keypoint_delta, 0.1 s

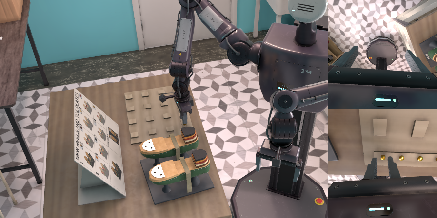R -20 1365 1424, 0 100 0, -27 0 96, 24. L 276 1133 905, 0 100 0, -90 0 43, 110. Base. Camera 2241, -5 67 74, 100 8 0

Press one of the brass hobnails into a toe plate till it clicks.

R501502502499500499499500499 L500500500501500500501500500 B500500500
